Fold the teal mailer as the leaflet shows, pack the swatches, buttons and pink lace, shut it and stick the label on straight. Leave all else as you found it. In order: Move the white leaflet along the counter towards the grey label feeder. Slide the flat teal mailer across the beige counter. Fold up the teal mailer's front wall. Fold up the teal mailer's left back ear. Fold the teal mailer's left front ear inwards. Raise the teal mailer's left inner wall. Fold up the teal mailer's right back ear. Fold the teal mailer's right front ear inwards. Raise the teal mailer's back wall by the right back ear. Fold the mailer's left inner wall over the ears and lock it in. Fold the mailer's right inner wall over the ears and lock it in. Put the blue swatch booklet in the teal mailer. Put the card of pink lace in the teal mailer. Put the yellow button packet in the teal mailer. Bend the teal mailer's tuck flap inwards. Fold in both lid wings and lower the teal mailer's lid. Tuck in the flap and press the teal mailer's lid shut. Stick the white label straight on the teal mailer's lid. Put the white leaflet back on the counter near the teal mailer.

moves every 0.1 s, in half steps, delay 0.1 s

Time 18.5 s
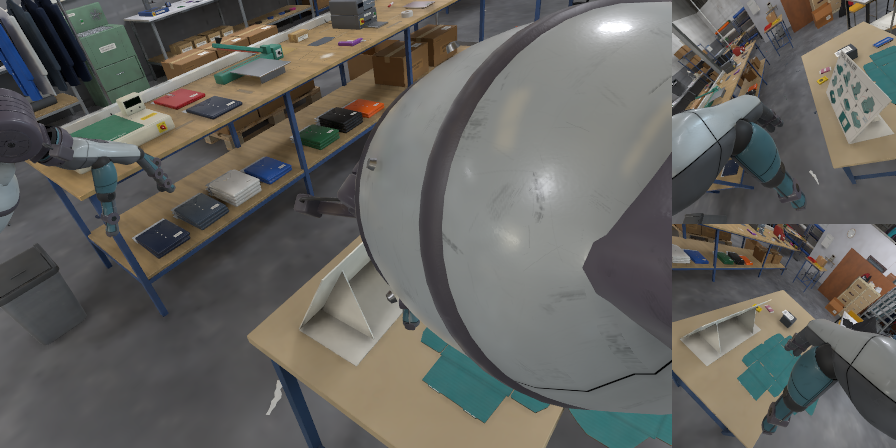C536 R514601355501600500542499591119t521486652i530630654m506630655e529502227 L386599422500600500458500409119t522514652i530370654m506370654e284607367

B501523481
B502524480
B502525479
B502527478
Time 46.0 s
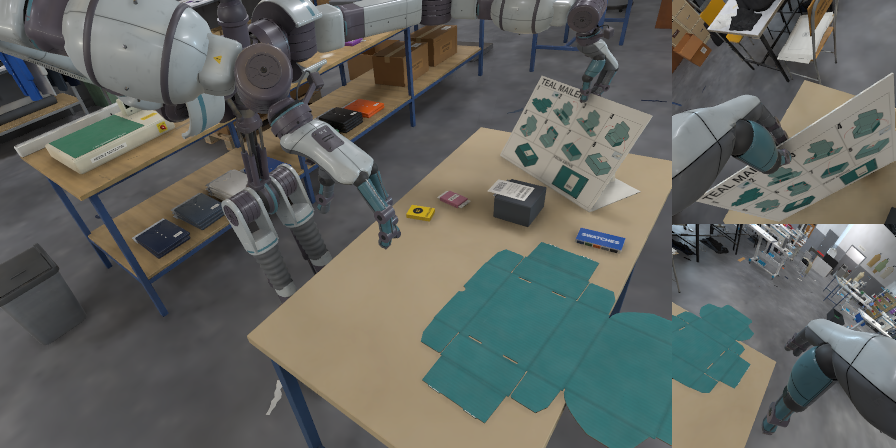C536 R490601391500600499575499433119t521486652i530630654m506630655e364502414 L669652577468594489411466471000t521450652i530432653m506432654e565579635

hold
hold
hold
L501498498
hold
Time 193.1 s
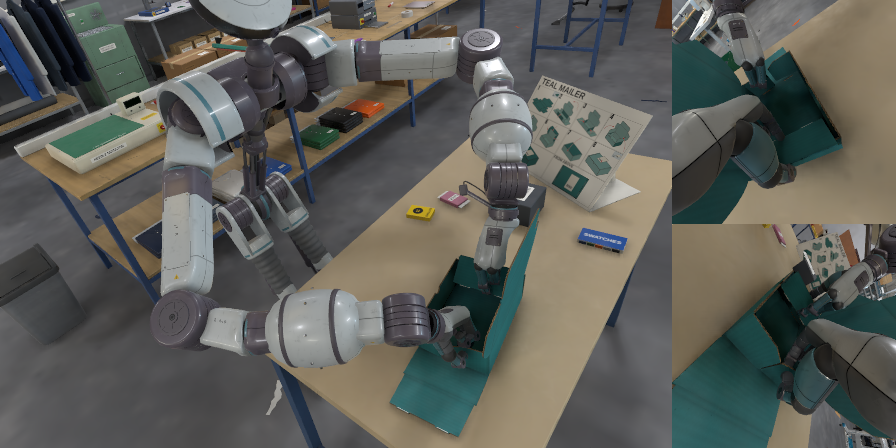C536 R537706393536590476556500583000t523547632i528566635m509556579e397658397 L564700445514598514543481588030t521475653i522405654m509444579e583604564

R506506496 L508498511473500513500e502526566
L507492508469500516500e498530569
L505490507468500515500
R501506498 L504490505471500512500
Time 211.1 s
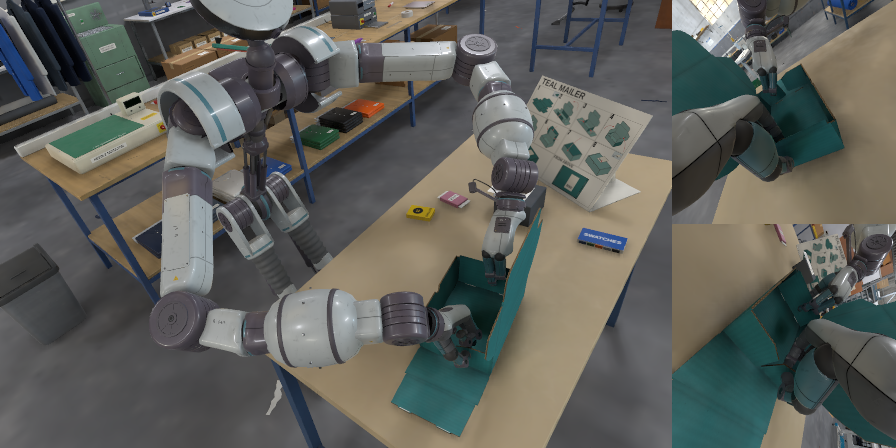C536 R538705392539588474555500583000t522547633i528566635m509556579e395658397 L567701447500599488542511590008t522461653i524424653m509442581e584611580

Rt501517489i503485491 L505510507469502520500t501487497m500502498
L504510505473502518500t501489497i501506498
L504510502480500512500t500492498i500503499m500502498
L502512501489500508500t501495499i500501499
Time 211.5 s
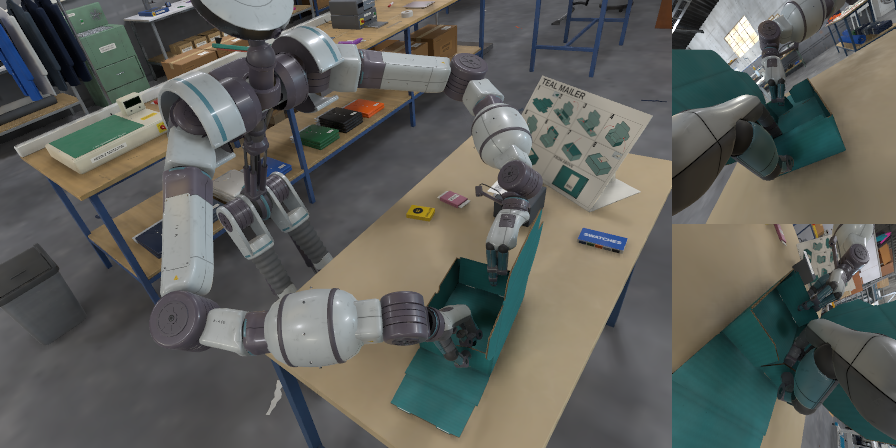C536 R538705392539588474556500583000t522548632i528566635m509556579e395658397 L568703448488594468541534585006t522460653i524424654m509443579e580627591

L500516500495500504500t500497500i499500500m500501500e494518504
L498522499t500498500i500501500m500501502
L498530499t500496499i500503499
L498538499
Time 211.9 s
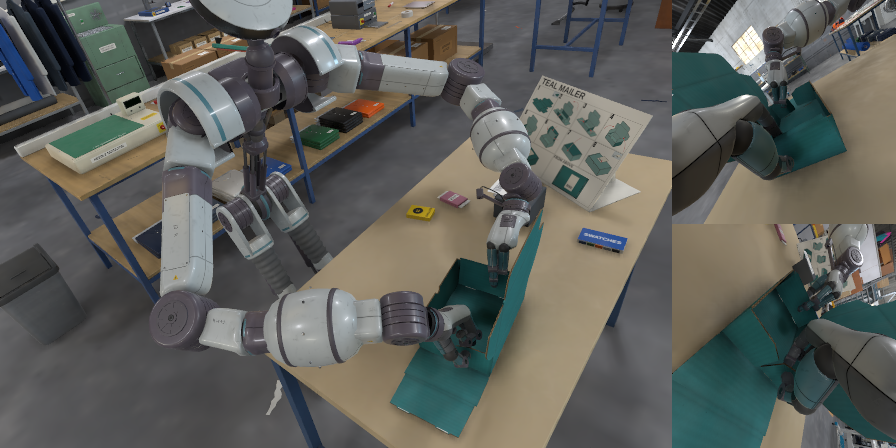C536 R538705392539588474556500583000t522548632i528566635m509556579e395658397 L568703448486592465540538583007t522460653i523422654m509444579e578632593

L498546499i500502499
R503504499500500500500 L498550499t500495499i500502500
L498552499t501493498i501505499
Lt501491498i501507498m500502500
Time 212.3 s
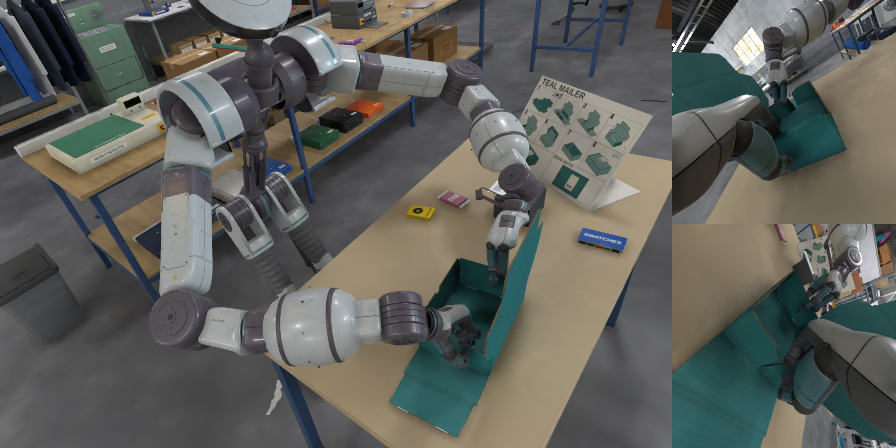C536 R538705393539588474556500583000t522548632i528566635m509556579e395658397 L568704448487592464540538583006t521460652i524425654m509442580e578633593

Lt501492498i501505498
Li500502499m500502499
Lt501490498i500504499m500503500
L499540497t502482495i502513496m500503501
L499534497t503474491i504521492
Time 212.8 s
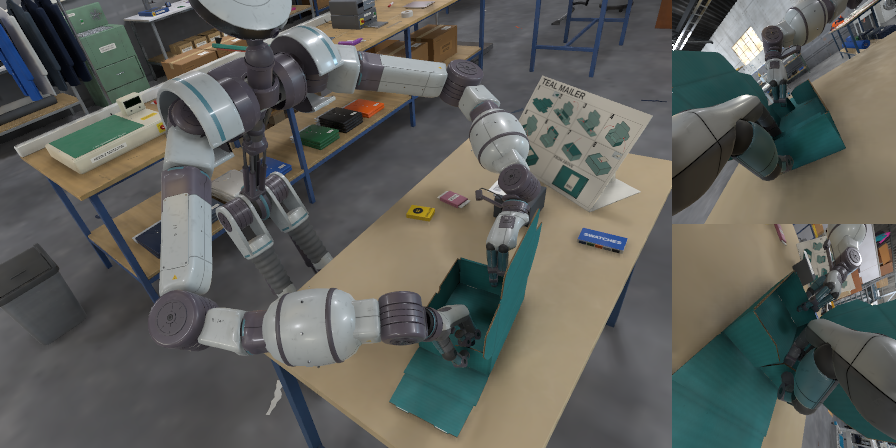C536 R538705393539588474556500583000t522548632i528566635m509556579e395658397 L568704448487592464541538583005t521459652i524427653m508442580e578633593

L499528497t503472490i504522491m500502500
L499522497m500502499
L497518496
L497512496
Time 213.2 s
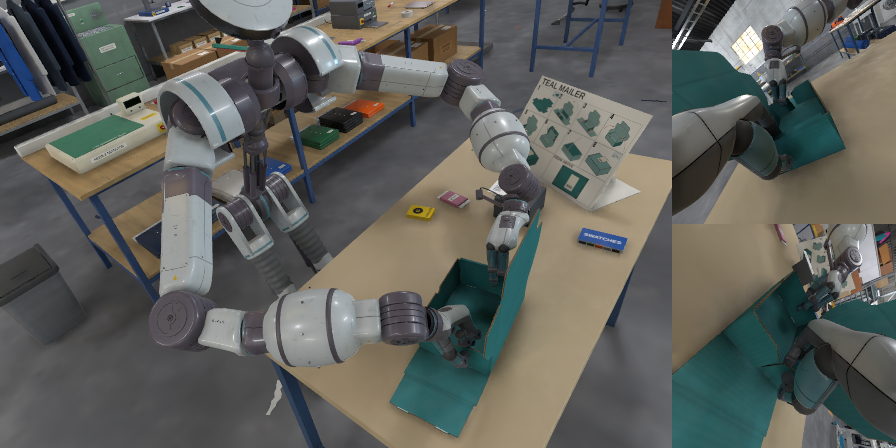C536 R538705392539588474556500583000t522548632i528566635m509556579e395658397 L568704448487593465540537583003t521458652i525428653m508442580e578633594

L496508498t504472489
L496504498e499498497
L496502498t503470488i504520491e499498497
Rt502517489 Le499502497
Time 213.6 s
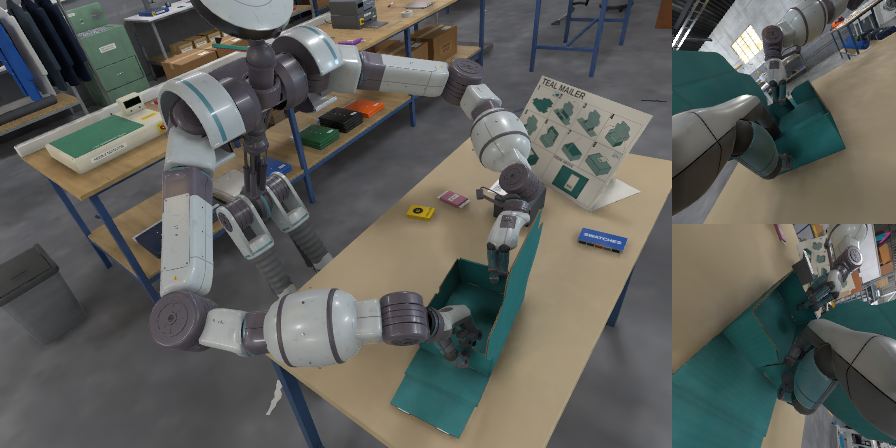C536 R538705392539588474556500583000t522548632i528566635m509556579e395658397 L568704448486593465540537584000t522457652i525432652m508443579e578632594

hold
hold
L498512499498500504500t502473489i500518492
L498520499t501476491i499515494
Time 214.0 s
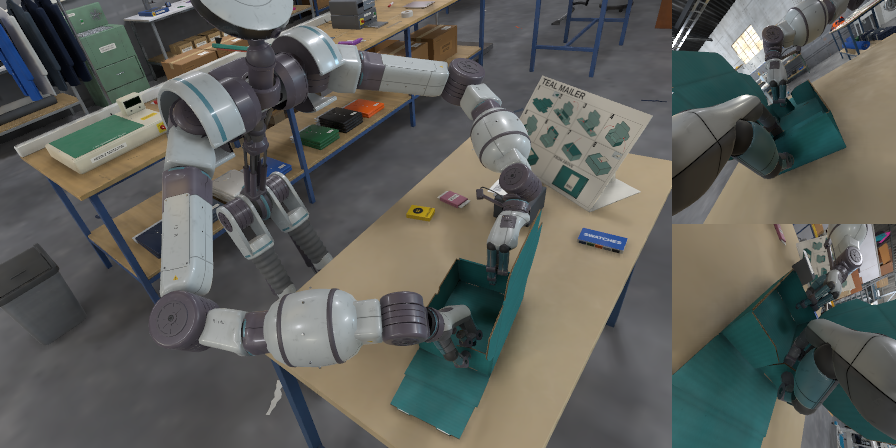C536 R538705392539588474556500583000t522548632i528566635m509556579e395658397 L568704447486592464540538583000t523457652i528432652m508443579e578632594

L497528501498502504500t501478492i499512495
L498536499498502504500t501480494i500511496
L498542499500500504500t501482494i501511496
L498546499t501483495i501510496
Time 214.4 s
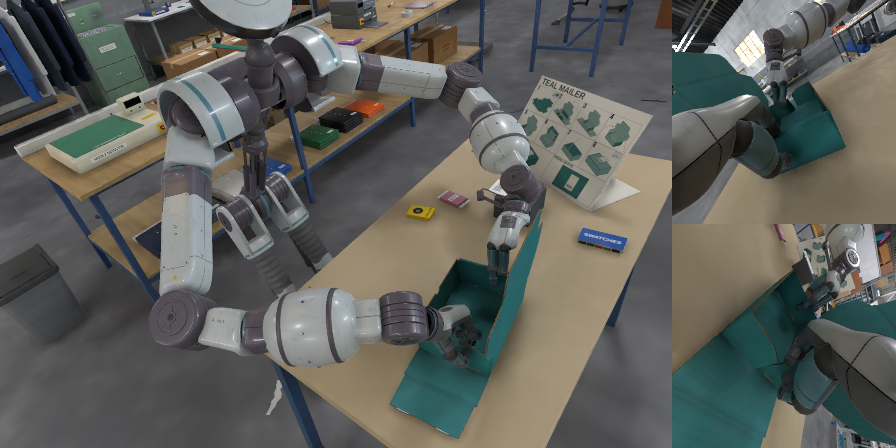C536 R538705392539588474556500583000t522548632i528566635m509556579e395658397 L568704448485591462540540582000t523456652i525431653m508442580e577635594

L496548498507500499500t501484495i501510496
L496546498511500497500e507490481
L496546498513500496500t500486496i501510497
L498546499516500495500i501509497
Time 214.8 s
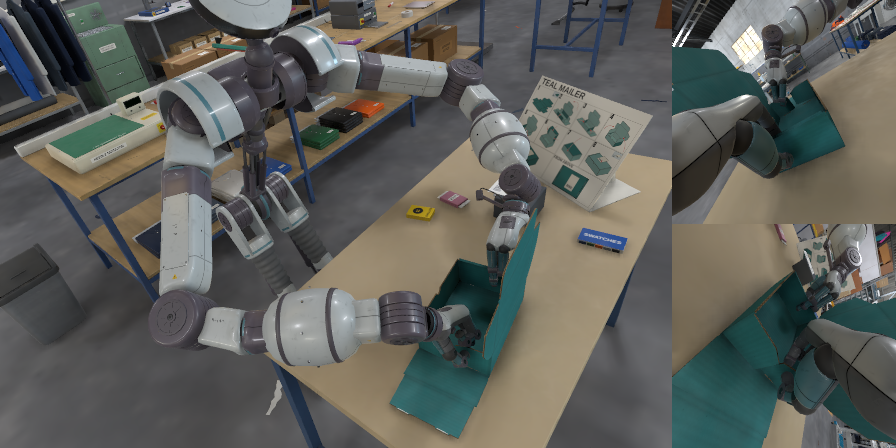C536 R538705392539588474556500583000t522548632i528566635m509556579e395658397 L568705448487593466540537584000t523455652i525430653m509442579e578632593

L498546499516498495500
L497546501514498494500
L499546502514500494500
L499546502516500495500
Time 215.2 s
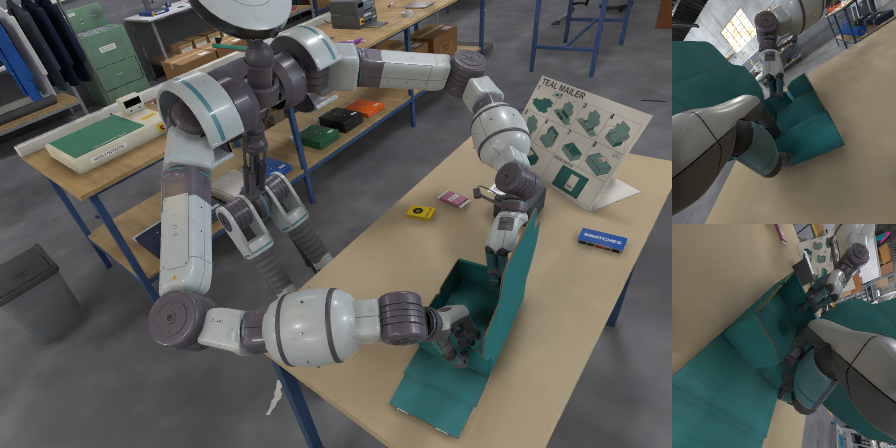C536 R538705392539588473556500583000t522548632i528566635m509556579e395658397 L569705448494596474541526587000t523454652i525429653m509443577e581624588

L500546504516500495500
L500546504516500495500
hold
hold
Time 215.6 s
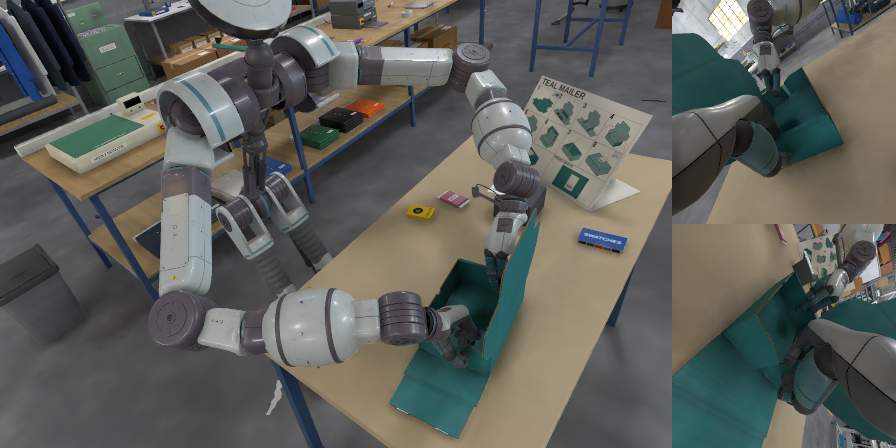C536 R538705392539588474556500583000t522548632i528566635m509556579e395658397 L569705447497598481542519589000t523454652i525429653m509443576e582619585

Rt503517489
hold
L501544507t500488496
L500534504
L499520502507502499500e502492487
L500508500505504498500e502488487
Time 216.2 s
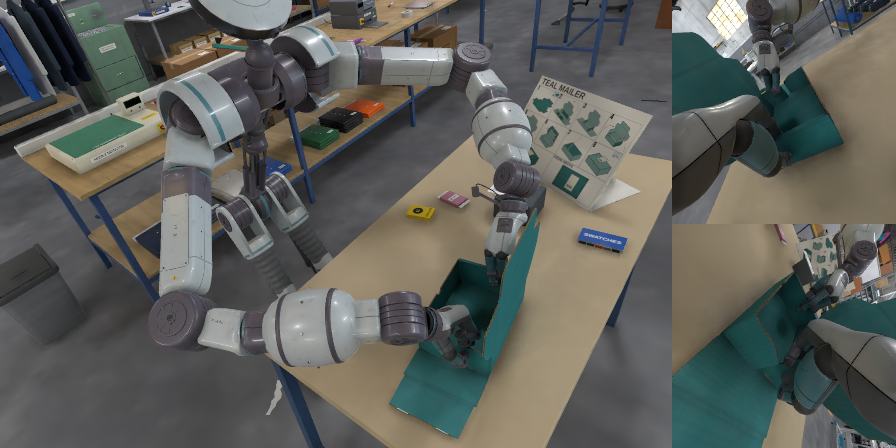C536 R538706392539588474556500583000t523548632i528566635m509556579e395658397 L568704448497598481542518589000t523454652i525429653m509443576e582618585

L498498499504506500500e502494492
R494502508499502502500 L494496504502508501500t501486496i502511497
R483502516499506502500 L489496508502510501500
R477500518500508500500 L487496511500512500500
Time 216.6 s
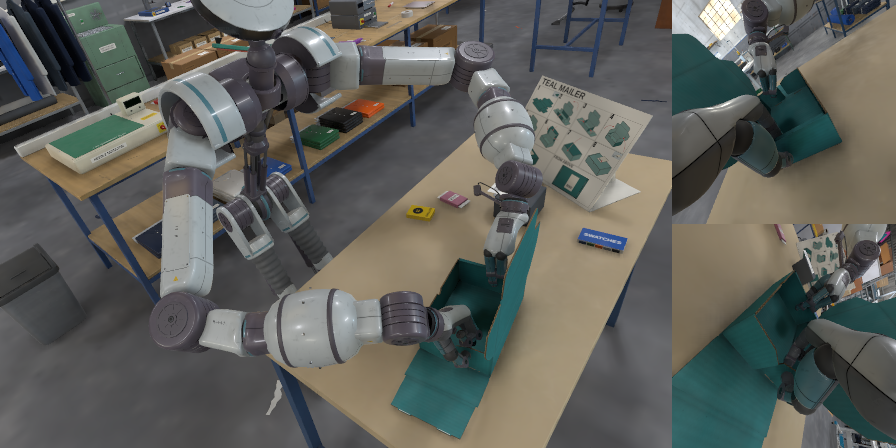C536 R537705393539588473557500582000t523548632i528566635m509556579e393658397 L568704448496598483546517587000t523454653i525429654m509444578e583618585

R477502518500508500500 L486500511500514500500
R477504518500508500500 L486504511502512501500
R477504518500506500500 L489504508502510501500
R478502516500506500500 L493502505
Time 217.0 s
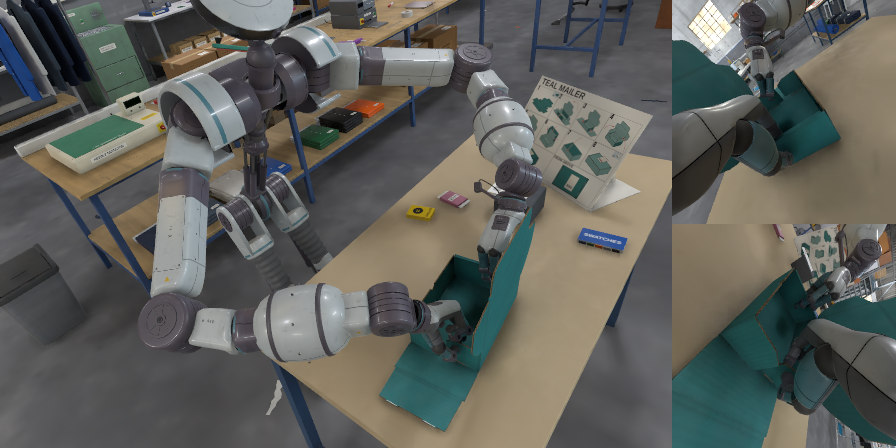C536 R533705396537588471562500579000t523548632i528566635m509556579e388659397 L565703450495598483553517583000t523454653i525429654m509444579e582619585

R478502516499508502500 L497500501500502500500
R479502519499508502500
R483502516500506500500
R490502511 L500502500
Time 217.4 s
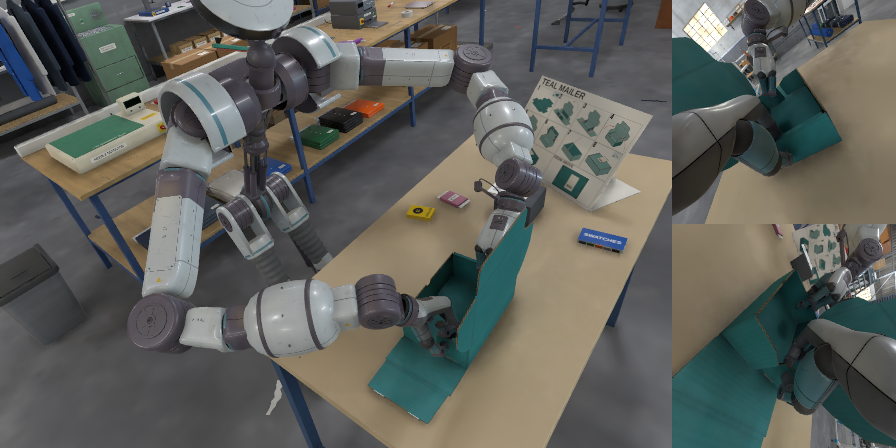C536 R528705400535588468567500574000t523547632i528566635m509556579e381659398 L564703451495599484555516582000t523454653i525429654m508444579e582620585

Re496492498
hold
hold
L498504499
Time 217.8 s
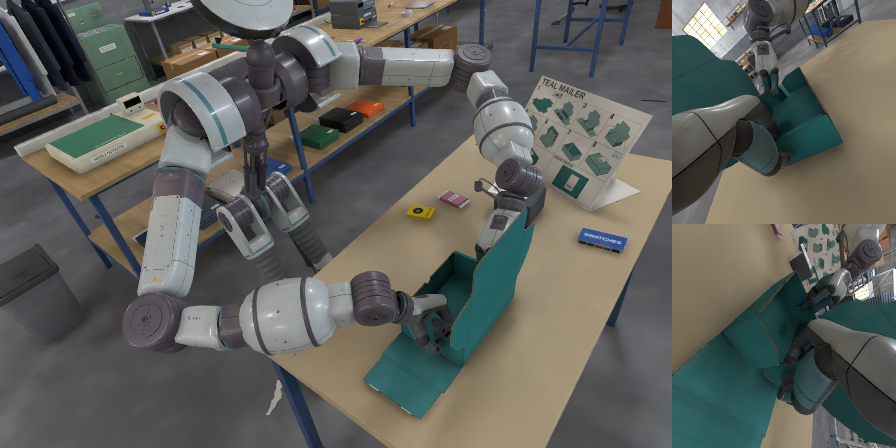C536 R527705401535588468567500574000t523547632i528566635m509556579e381657398 L565703451495599484555516582000t523454653i525429654m508444579e582619585

L501502498t500490496i501508497
L502502496t500496499i500503499
Rt504518489 Lt500501500i500499500
R500502500 L499498497501500498500
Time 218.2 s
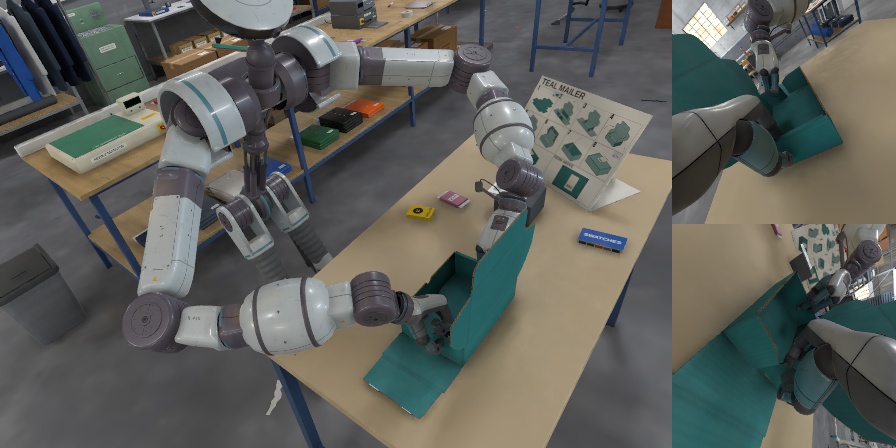C536 R527705401535588468567500574000t523547632i528566635m509556579e381657398 L565704451495599484555516582000t523455653i525430654m508444579e582620585

L498494499
L496492498503498499500
L496492498504498497500t501499499i500498500
L497490496504500497500t500504499i499494500m500500501
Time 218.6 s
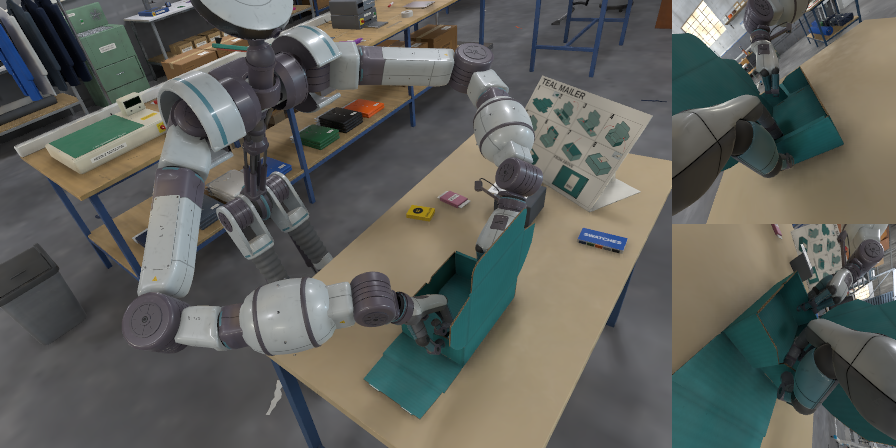C536 R527705401535588468567500574000t523548632i528566635m509556579e381657398 L565703451496599485555515582001t523458653i525428654m508444579e582618585

Rt503514492i502489494 L499490497504500497500t499501499i499497500m500502504
Rt501505497i500496498 L499486497504500497500t499504500i499495501m500501505e504480493
Rt500499500i499500500 L498476499t499504500i499496501m500501506e505474496
Rt499499500i498501500 L498454499504500497500t499507500i499492501m500500505
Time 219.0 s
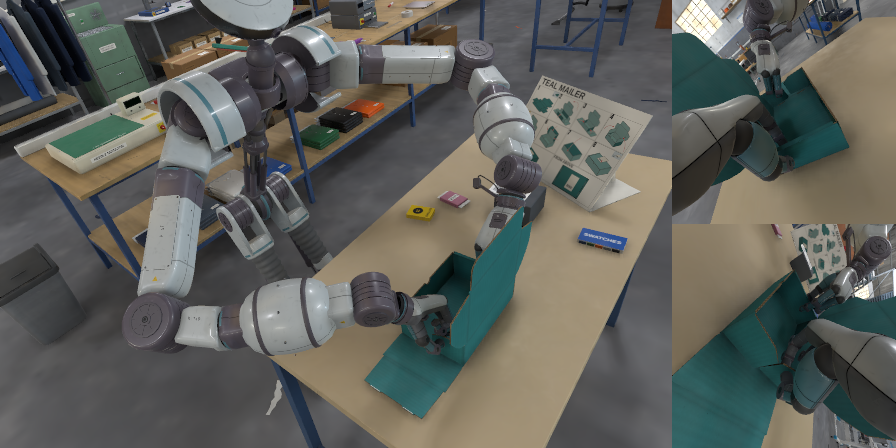C536 R527705401535588468567500574000t524548632i531566635m509556579e381657398 L564700450498599487555512582007t522462653i524424654m509446582e583615583

L495432497505500496500t499503500i499497500m500499505
R500500500 L473430482503504490500t500503500i499495500m500498504
Rt499499500i499501500 L445450467502510487500t500501500i499498500m500500503e505456460
Rt500495500i499506500m500500501 L424482454501514485500t500504500i499495500m500500503e503466434
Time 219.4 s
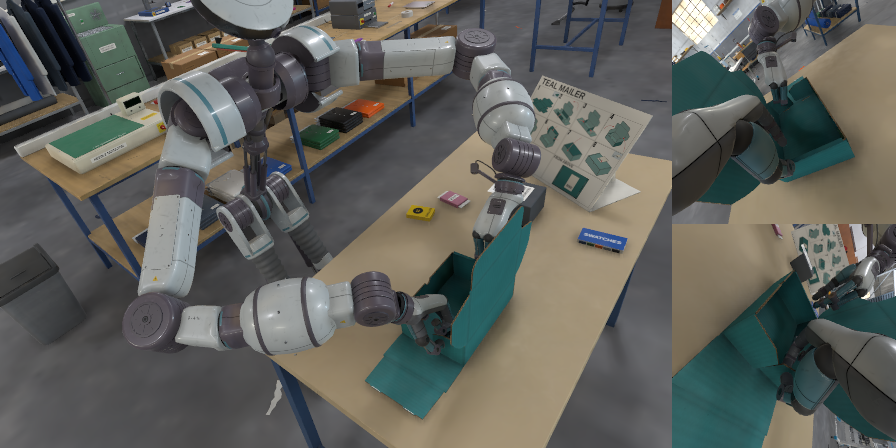C536 R527705401535588468567500574000t523546633i529567636m509556579e381658398 L562688449502599489557508582016t521467653i523418655m509445589e584607582

R499498497t500498500i499505499m500499504 L420516450502516483500t500501500i500498500e499484423
R501490498t501496500i499506500m500499504 L440554464500512487500t500504500i499495500m500500502e495510435
R500474500t500499500i499502500m500499506 L468580479499506493500t500506500i499493500e494532459
R498446499501500503500t501495500i499504500m500500507 L488586494t500510500i499490499m500501501e495540475
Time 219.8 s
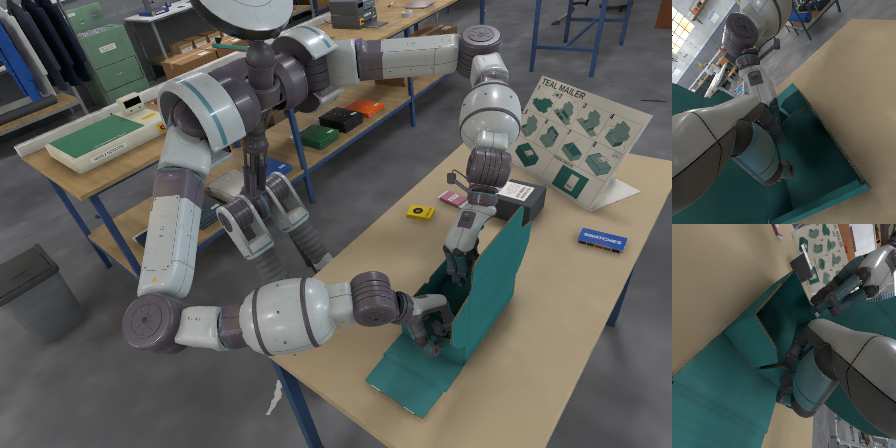C536 R527705401535588468567500574001t523543633i528573635m509555582e381657398 L547690439512599489565500576021t521470653i522413655m509445592e584603567

R489426495506500505500t501498500i500502500m500500507 L497576501t500511500i499490499e496538487
R465434480514500512500t501495500i499504500m500500506 L501562503t500512500i500489500e495534493
R442456468524500519500t500498500i499502500 L500554500498502499500t500510500i500491500e494530495
R432472461528500524500t500495501i499505500m500500502 L498548499i500495500e495526493
